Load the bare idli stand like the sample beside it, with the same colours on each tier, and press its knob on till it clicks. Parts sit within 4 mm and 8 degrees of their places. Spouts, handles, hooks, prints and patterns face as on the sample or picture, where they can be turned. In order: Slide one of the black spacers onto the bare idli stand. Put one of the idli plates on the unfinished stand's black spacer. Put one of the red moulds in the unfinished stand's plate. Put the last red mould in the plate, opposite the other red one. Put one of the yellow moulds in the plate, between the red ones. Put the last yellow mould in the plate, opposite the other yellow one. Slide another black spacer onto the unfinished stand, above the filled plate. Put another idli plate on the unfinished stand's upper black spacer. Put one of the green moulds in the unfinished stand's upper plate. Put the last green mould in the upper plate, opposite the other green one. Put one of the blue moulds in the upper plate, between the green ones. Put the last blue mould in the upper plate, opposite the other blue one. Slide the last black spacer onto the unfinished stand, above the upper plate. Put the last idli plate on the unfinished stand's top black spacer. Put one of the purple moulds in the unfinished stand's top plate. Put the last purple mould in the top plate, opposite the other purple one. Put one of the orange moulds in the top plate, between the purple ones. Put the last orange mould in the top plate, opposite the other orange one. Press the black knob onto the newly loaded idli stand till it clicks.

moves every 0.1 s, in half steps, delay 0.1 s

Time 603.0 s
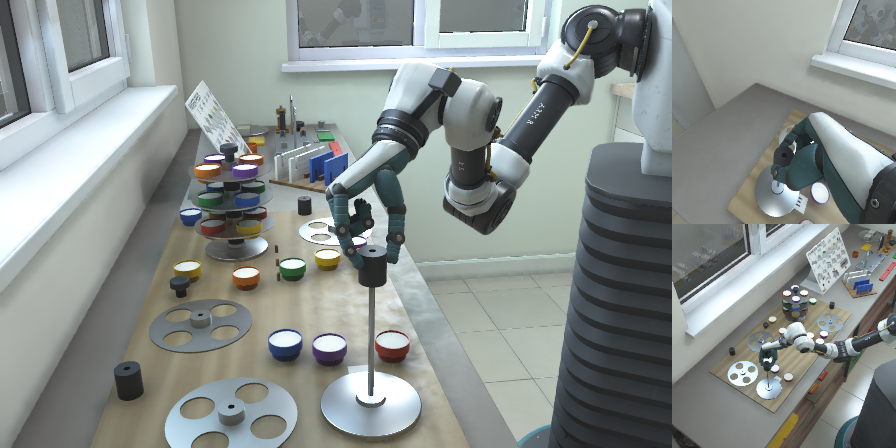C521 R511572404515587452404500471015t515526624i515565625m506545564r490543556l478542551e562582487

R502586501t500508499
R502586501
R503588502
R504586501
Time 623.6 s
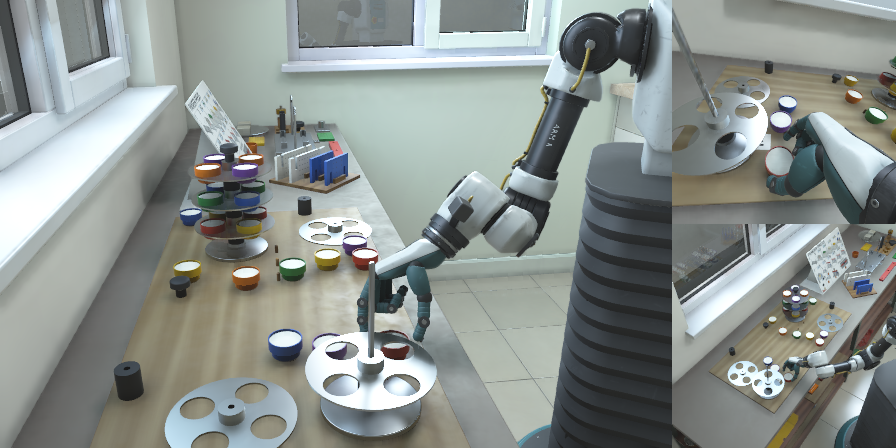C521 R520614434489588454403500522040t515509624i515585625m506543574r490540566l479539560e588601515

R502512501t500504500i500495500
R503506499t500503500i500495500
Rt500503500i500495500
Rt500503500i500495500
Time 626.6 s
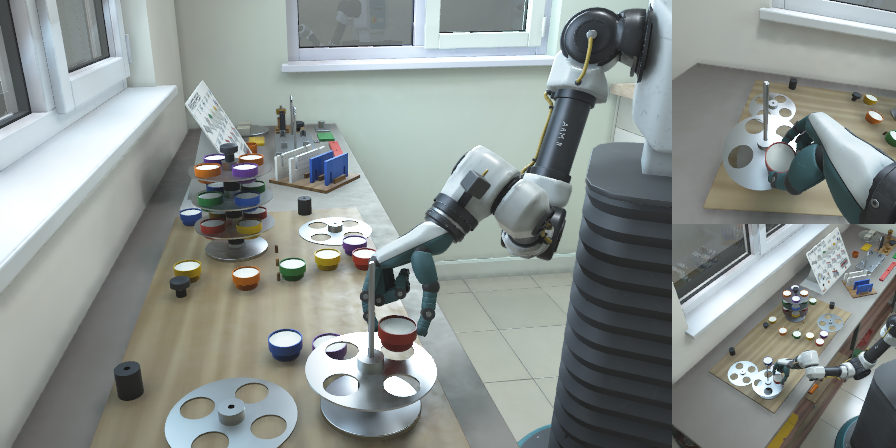C521 R519600415493588453401500514029t515515624i515575625m507544563r490542556l478541552e587598492

R504518501
R504512501
R502508501
hold
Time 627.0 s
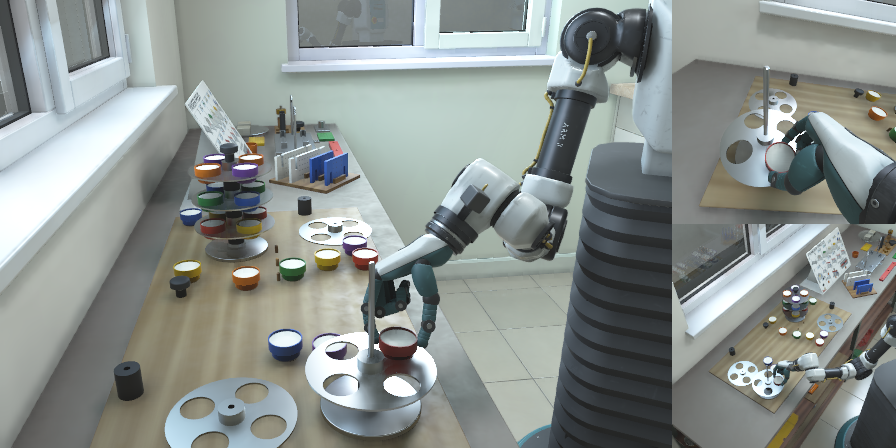C521 R520604415493588453401500514029t515515624i515575625m507544563r490542556l478541552e589598494

hold
hold
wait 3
R503494502
hold
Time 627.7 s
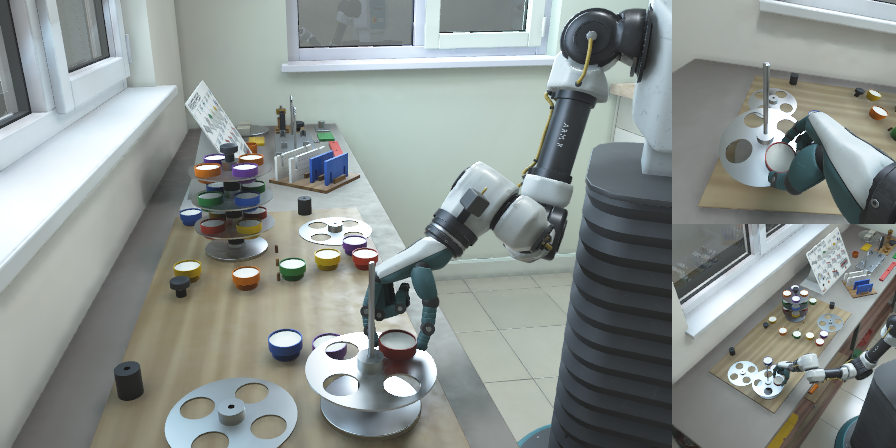C521 R519605415493588453401500514029t515515624i515575625m507544563r490542556l478541552e589599494

R503496502
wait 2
Rt502512498i501489498r500501500l500501499
Rt500504500i500496500l500501500
Rt500499500i500501500r500499500l500499500
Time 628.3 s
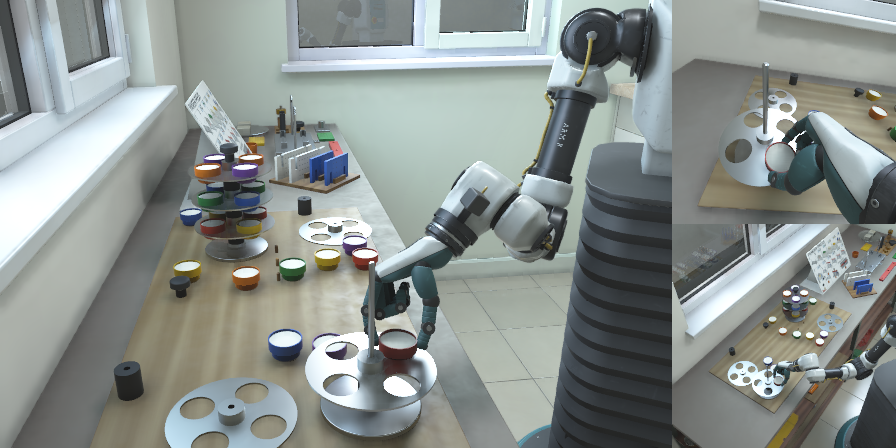C521 R520605415493588453401500514030t515515624i515575625m507544563r490542556l478542551e589599494

Rt499497500i500503500r500499500l500499501
R503492499t500495500i500505500
R502488501t500488500i500513500m500499505r500500503l501498502
R496480509503498499500t500491500i500511500m500500506r500499504l501499505
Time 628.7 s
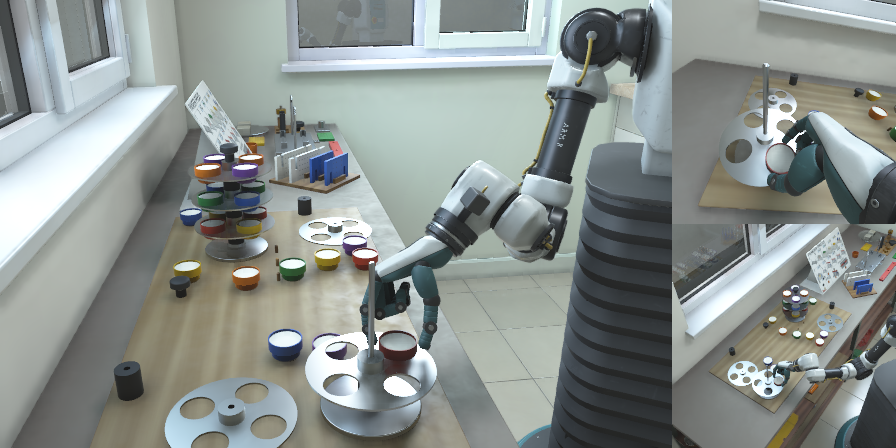C521 R520604415493588453401500514037t515511625i515580625m507544563r490541556l478541552e589599494

R488472521508498498500t500496500i500506500m500500506r500499507l501499505
R474470545516496498500m499500506
R460476567524496497500r500500504l501499502
R449486591531496497500m500500503l500500502
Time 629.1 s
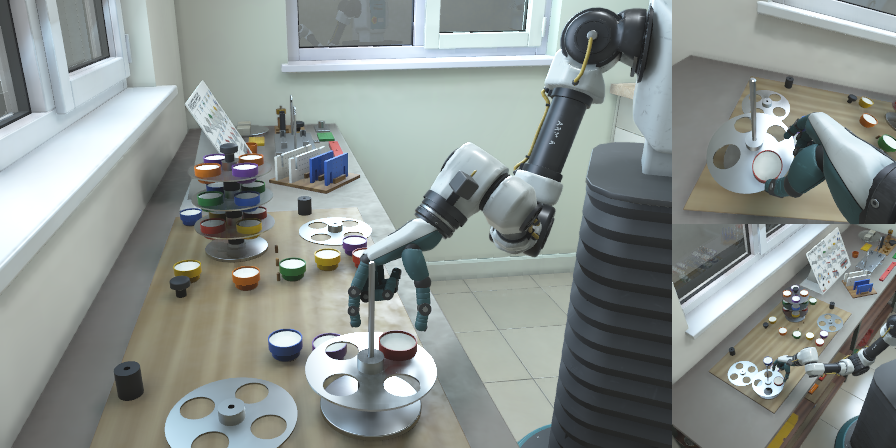C521 R516600421495591460401500512047t515504625i515589626m506544572r490540564l478539557e583597495

R444490602537496496500m500500502r500500502l500500502
R446494603537498496500
R453496596534500496500
R465500578527500499500
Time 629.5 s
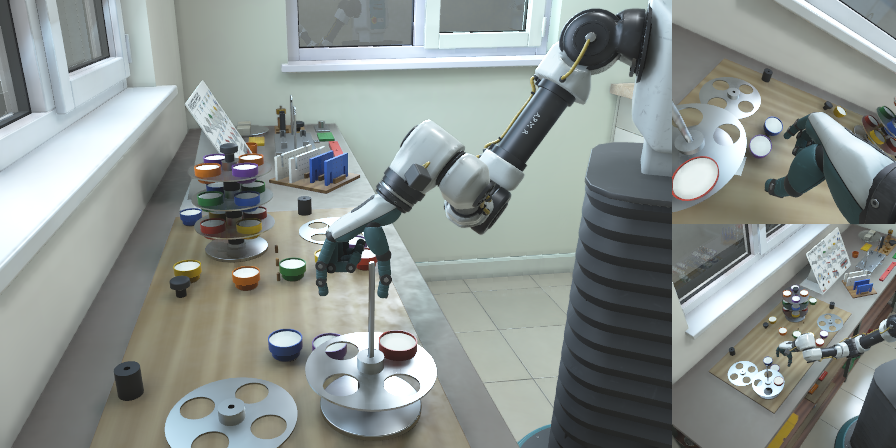C521 R504600442499598483400500510047t515504625i515589626m506544574r490540566l478539559e566591509

R478500555520500499500
R489498531512500501500
hold
hold
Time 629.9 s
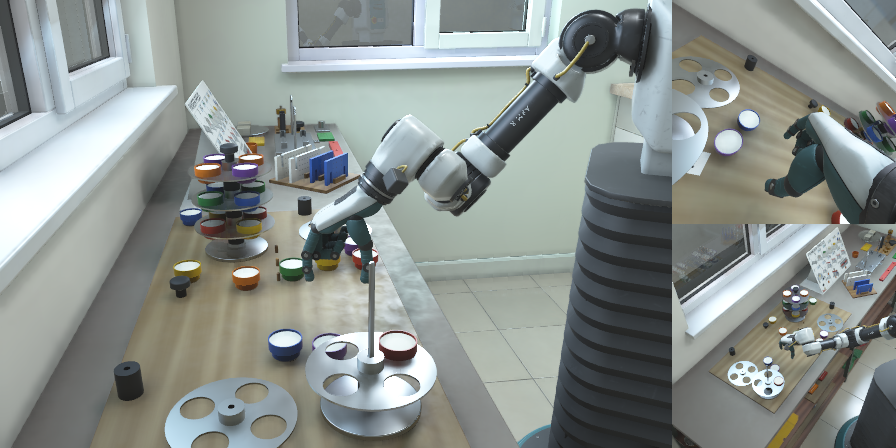C521 R500600453499600495400500510047t515504625i515589626m506544574r490540566l478539559e558585519

R501496498500500500500
hold
hold
R503496499 B502502497
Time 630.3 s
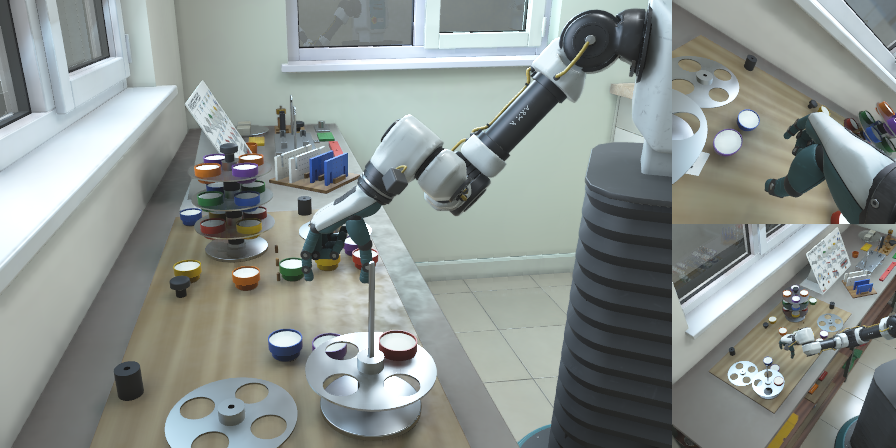C521 R500600452499600495400500510047t515504625i515589626m506544574r490540566l478539559e558585519

B507508489
B515516478
B523523466
B531530455
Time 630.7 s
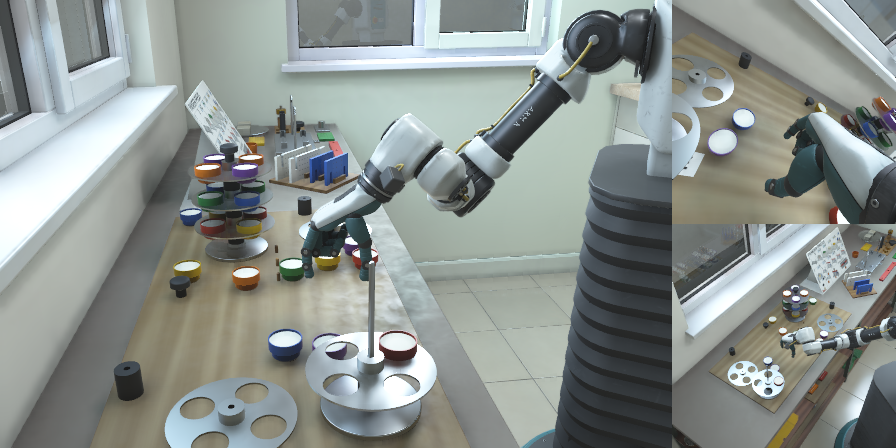C521 R500600455499600494401500514047t515504625i515589626m506544574r490540566l478539559e561585517

B537537446
B542542439
B546544434
B548545432
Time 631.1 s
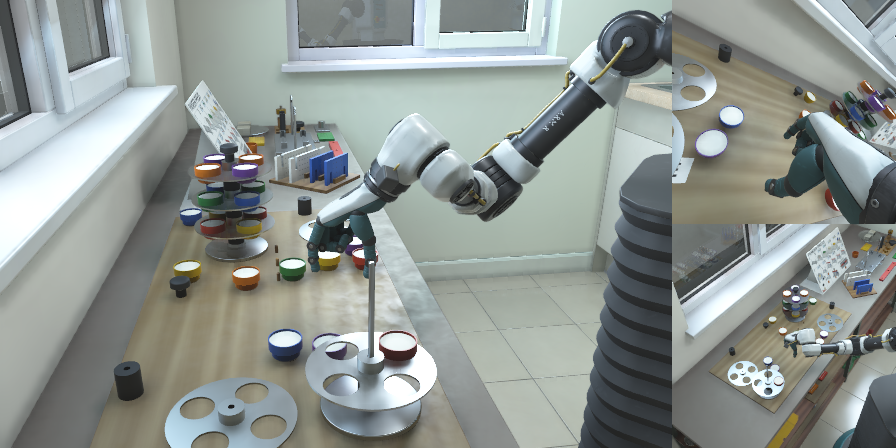C521 R502600458498600495405500531047t515504625i515589626m506544574r490540566l478539559e571585511

B548546430
B547546431
B545543435
B540539442
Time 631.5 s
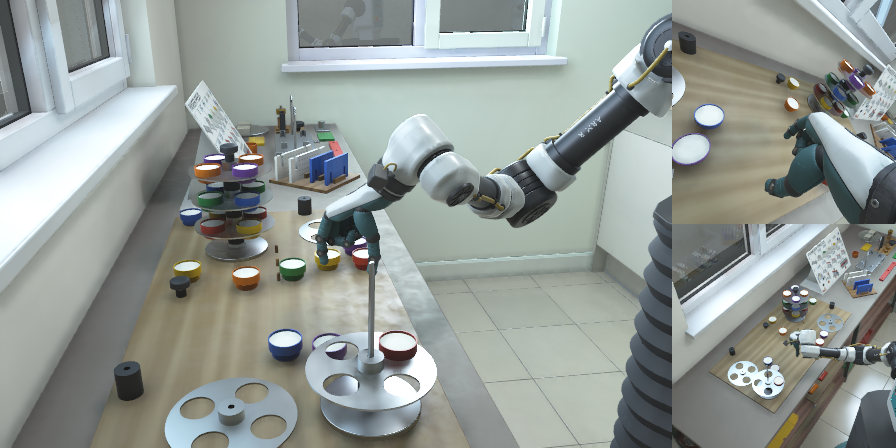C521 R505600463497600496413500549047t515504625i515589626m506544574r490540566l478539559e583585502

B535534449
B527527460
B520520470
B512513482
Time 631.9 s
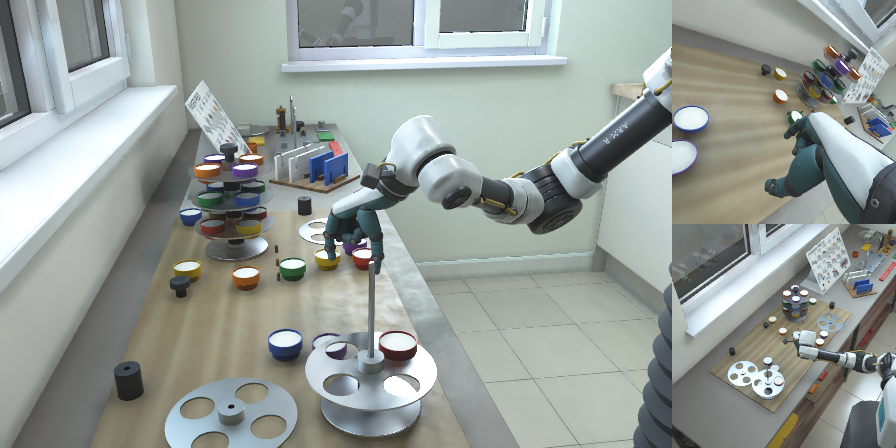C521 R507600466497600496421500561047t515504625i515589626m506544574r490540566l478539559e591585493

B505505493
hold
hold
hold
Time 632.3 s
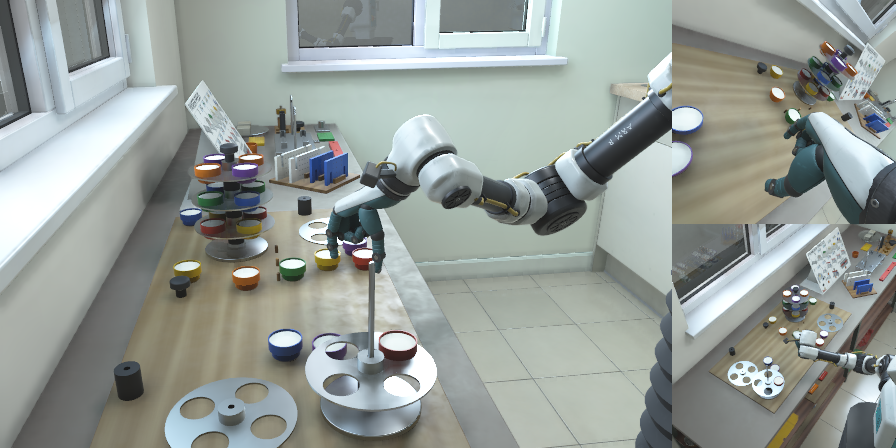C521 R507600467497600496422500563047t515504625i515589626m506544574r490540566l478539559e592584491

hold
hold
hold
hold
